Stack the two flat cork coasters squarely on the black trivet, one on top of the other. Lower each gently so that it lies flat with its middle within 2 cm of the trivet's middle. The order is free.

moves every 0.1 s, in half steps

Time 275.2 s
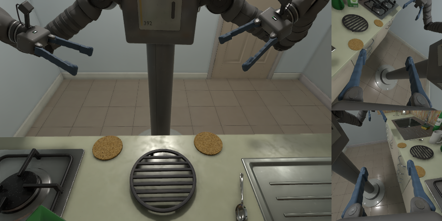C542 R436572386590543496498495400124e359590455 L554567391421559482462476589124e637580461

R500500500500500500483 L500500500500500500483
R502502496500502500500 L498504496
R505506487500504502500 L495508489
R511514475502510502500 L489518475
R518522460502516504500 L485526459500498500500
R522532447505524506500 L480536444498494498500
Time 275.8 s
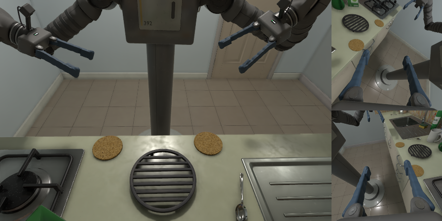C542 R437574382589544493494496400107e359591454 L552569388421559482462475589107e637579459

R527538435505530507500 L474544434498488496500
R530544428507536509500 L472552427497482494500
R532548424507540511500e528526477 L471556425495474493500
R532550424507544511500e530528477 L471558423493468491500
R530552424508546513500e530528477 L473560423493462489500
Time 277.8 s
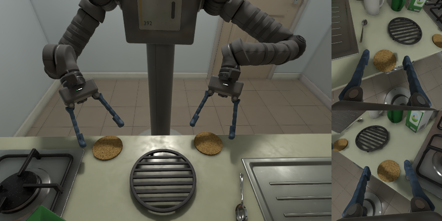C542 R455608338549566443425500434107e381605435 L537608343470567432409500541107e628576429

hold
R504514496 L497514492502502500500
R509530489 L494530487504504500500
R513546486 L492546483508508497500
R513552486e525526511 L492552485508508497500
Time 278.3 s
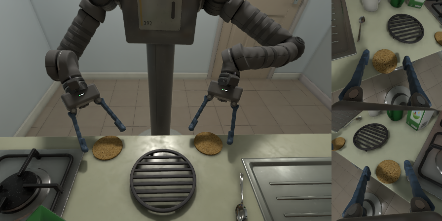C542 R456613336549566443425500434107e382607435 L536613341469569434410500543107e627578429

R509546491 L495548489506506497500
R506538495 L495540494
R504528498 L498528498
R502520500 L500518500500502500500
L500516500
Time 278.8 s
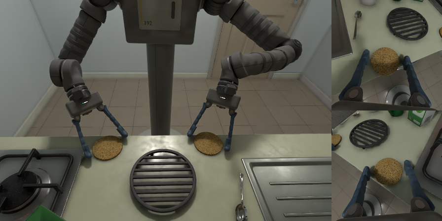C542 R457618335550565443425500434107e385610437 L535618340468569436411500545107e625580428

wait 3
R502516500502500502490 L500516500502500500490
R502516500502500502490 L500516500502500500490
R502516500502500502490 L500516500502500500490
hold
R500516498500500500490 L500516498502500500486
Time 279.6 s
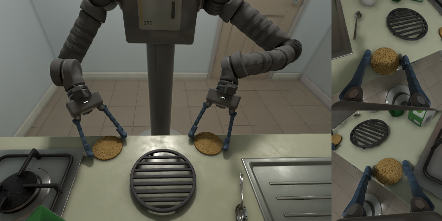C542 R458618335550565443425500434098e385610437 L535618340467569436411500545098e625580428

R500516496500500500490
hold
R500516496502500502500
L502518498
R500518498502500502496 L502518498504500498500
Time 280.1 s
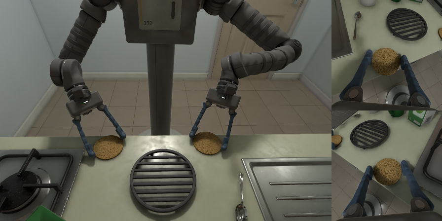C542 R458618335550565443425500434090e385610437 L535618340467569435411500545090e625580429

L502518498504500498496
hold
R500510498 L502510498
R500498498 L502498498
R502476496 L500476498
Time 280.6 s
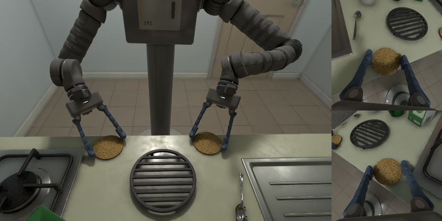C542 R458618335550565443425500434090e385610437 L535618340468570437411500545089e625580428

R504446496 L497446494
R506432495 L495434494500500500500
R509438495 L491436493
R507460495
L498482496
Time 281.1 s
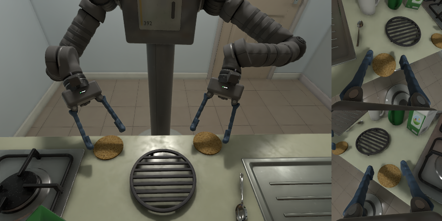C542 R459607334550566443425500434086e384605431 L534607339468570437411500545086e625576424

L500494498
hold
hold
R500500500500500500517 L500500500500500500517
hold
hold
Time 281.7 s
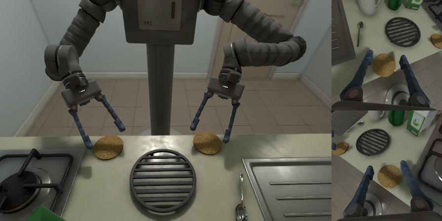C542 R459607334550566443425500434090e384605430 L534607339468570437411500546091e625576424

hold
hold
hold
R500504500 L500504502
R496518504498500498500 L502518504498502502500
R495536507496500496500 L503534508496502502500
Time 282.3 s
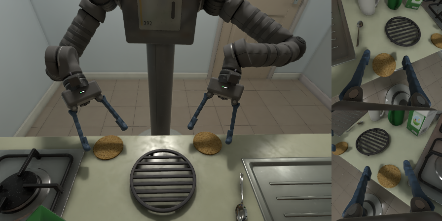C542 R459607334550565443425500434103e384605431 L534608339467570437411500546103e625576424

R493548509493500495500 L505548507494502503500
R495552507493502495500 L503554508492502503500
R496546504 L503548506494502503500
R498538502 L500538504
R500526500498500498500 L500526500
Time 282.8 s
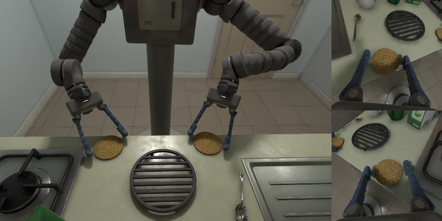C542 R458617335551562440424500435103e385611439 L535618340465567434412500547103e626581430

R500518500 L500516500
R500510500 L500510500
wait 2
R500510500502500502490 L500510500502500500490
R500510500502500502490 L500510500502500500490
R500510500502500502490 L500510500502500500490
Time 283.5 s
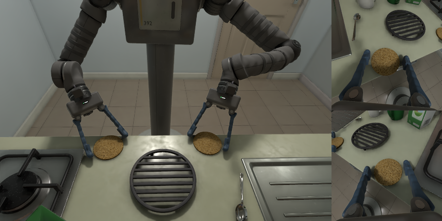C542 R458618335552561440424500435103e385612440 L535618340465566434412500547103e626581431

hold
R500510500502500502486 L500510500502500500490
L500510500502500500490
L500510500502500500490
L500510500502500500490
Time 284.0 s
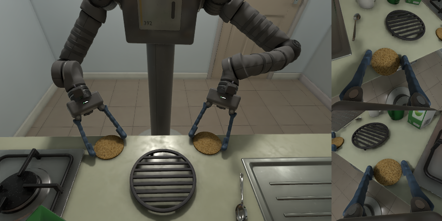C542 R458618336552561440424500434090e385611440 L535618340465566434412500547093e626581431

R500510498500500500495
L500512500502500500495
hold
R500510498502500502500
hold
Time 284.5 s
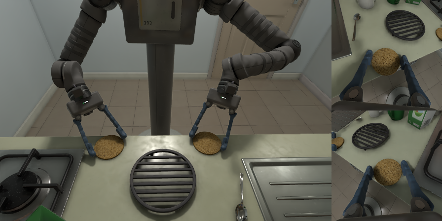C542 R458618336552561440425500434090e385612440 L535618340465566434412500547089e626581431

hold
hold
hold
hold
R498510498502500500510 L500512500502500500510
hold
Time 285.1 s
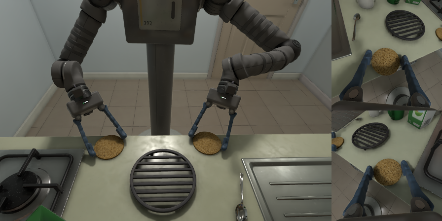C542 R458618336552561440425500434090e385611440 L534618341464566434412500548099e626581431

hold
L502510498502498500490
hold
R504510502502500502490
hold
